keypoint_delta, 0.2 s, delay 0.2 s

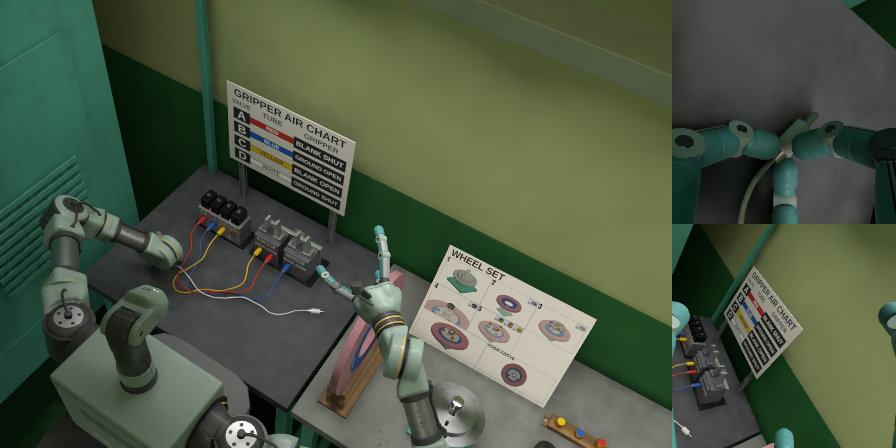R 148 1046 777, -29 7 95, 94 -13 30, 142, tips 0 -82 147, 71 41 147, -71 41 147. L -381 1629 1198, -22 79 58, -28 -62 74, 11, tips 0 15 132, 12 -6 133, -11 -6 133. Base. Camera 1637, 7 77 64, 100 -9 0

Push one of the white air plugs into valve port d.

R500500500500500500500500500t500500500 L499497500502507493496494509t500496498i492503495m507503495 B500500500
